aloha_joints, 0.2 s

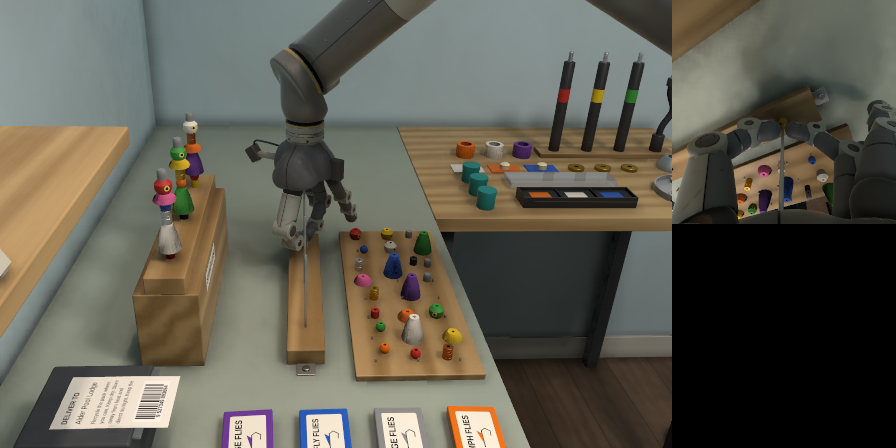R joints -16 55 -32 83 18 60 56, 692 -55 28, 0 0 -100, -16 -99 0, 5, tips 0 -16 158, 30 111 168, 0 12 160, -30 114 166. Torso joints 734. Camera 370 827 538, 26 -85 -45, -95 -30 2
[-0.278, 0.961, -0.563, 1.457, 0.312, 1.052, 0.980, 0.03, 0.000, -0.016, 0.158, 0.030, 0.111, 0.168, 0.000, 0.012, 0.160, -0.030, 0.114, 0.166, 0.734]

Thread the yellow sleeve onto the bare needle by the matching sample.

[-0.279, 0.956, -0.565, 1.458, 0.309, 1.056, 0.981, 0.01, 0.000, -0.015, 0.158, 0.030, 0.111, 0.168, 0.000, 0.011, 0.160, -0.030, 0.114, 0.166, 0.734]
